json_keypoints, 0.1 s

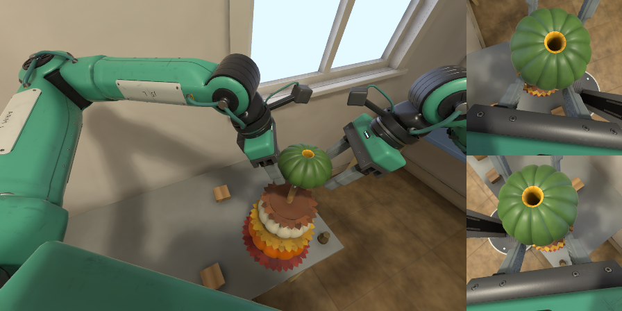R 433 -117 473, -5 47 -88, 99 11 0, 62. L 420 -11 473, 8 -47 -88, -99 -14 -1, 62. Base. Camera 133 19 791, 67 17 -72, 24 -97 0
{"right": {"points": [439.9, -174.0, 578.7, 392.7, -122.0, 473.1, 473.9, -112.8, 473.0]}, "left": {"points": [410.9, 44.9, 578.2, 379.7, -16.9, 472.0, 460.4, -5.6, 473.0]}, "base": [0.0, 0.0, 0.000]}

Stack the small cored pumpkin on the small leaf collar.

{"right": {"points": [439.2, -171.5, 578.6, 392.0, -118.7, 473.5, 472.5, -109.2, 473.4]}, "left": {"points": [411.2, 43.4, 578.3, 379.4, -19.2, 472.9, 459.8, -9.1, 473.7]}, "base": [0.1, -0.1, 0.000]}
